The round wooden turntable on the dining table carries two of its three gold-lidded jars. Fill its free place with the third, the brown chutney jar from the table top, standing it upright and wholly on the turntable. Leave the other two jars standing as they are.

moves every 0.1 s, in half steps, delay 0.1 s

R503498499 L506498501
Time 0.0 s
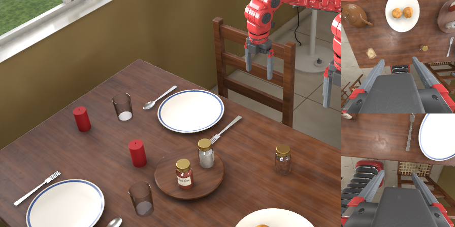C539 R545771623500600500428500569080e586709650 L582718500500600500428500569080e629650518

R507500490498500504500
R510502474494500508500e506520501 Le499500502
R514504445486502516500e517538506 L504498502
R520508414477504522500e531548505
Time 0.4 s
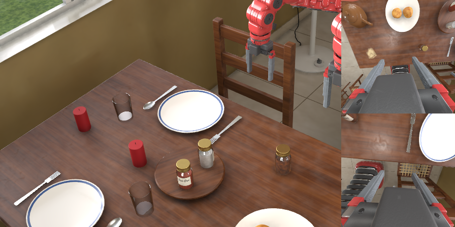C539 R546772620497600498428499569080e587710650 L582718500500600500428500569080e628650518

R525510388470506530500
R530510373467506533500
R535510366464506536500e563556487
R537510363462504535500e567560483 L506498501
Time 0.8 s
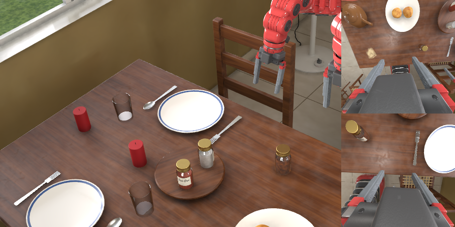C539 R549774602480597484430497572080e593717650 L582718500501600500428500569080e628650518

R536510365459504536500e567560478
R534512364462504535500e565552475
R535514366462504535500
R534514366461504537500
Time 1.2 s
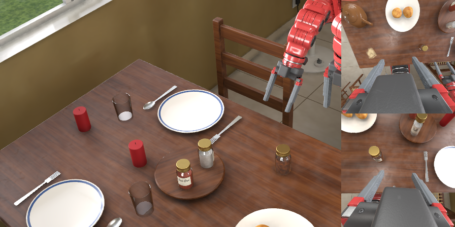C539 R554777580460585467433497574080e604726646 L582718500501600500428500569080e628650518

R529518370461504537500
R524524377464504536500
R515528401470504530500
R508530431477502525500
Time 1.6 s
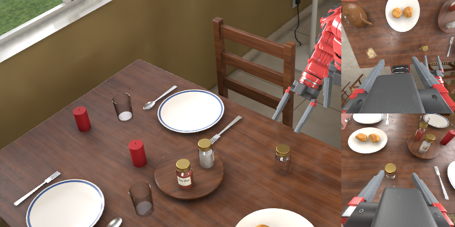C539 R557781558443567453436500577080e613737638 L582718500500600500428500569080e628650518

R502524461486500516500
R502514481
R503506495
R503500499499500502500
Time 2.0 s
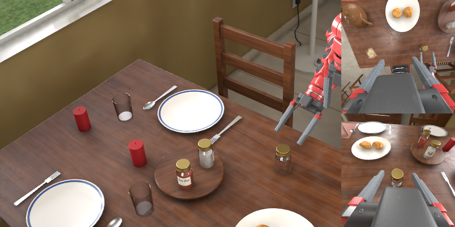C539 R558784551437558448436500577080e619746633 L582718500500600500428500569080e628650518

L504498502
R502498501
hold
hold
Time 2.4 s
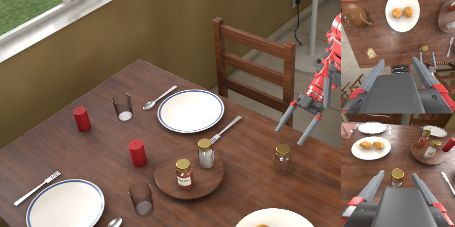C539 R558785551437558448436500577080e619746633 L582718500500600500428500569080e628650518

hold
R502496501
R504494502
hold
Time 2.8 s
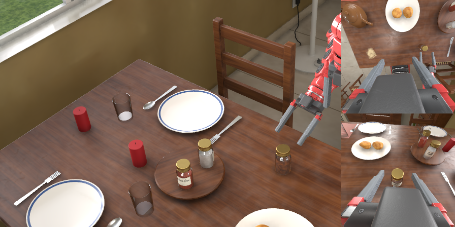C539 R558784551437558448436500577080e619746633 L582718500500600500428500569080e628650518

hold
hold
R496512494
R488528488
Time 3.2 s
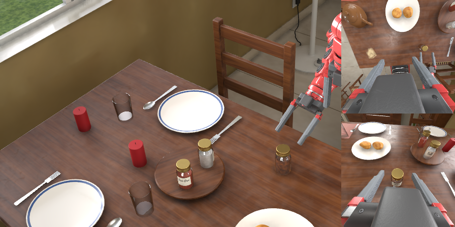C539 R558784551437558448436500577080e619746633 L582718500500600500428500569080e628650518

R479548479
R474558475
R477556478
R486540483
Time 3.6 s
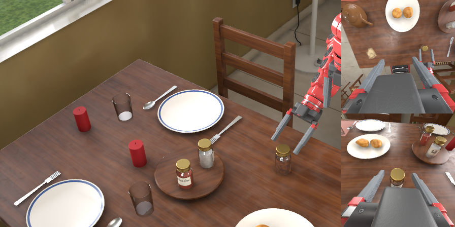C539 R554793547437557448436500577080e618750629 L582718500500600500428500569080e628650518

R493522490
R501506494
hold
R501500503500500500460
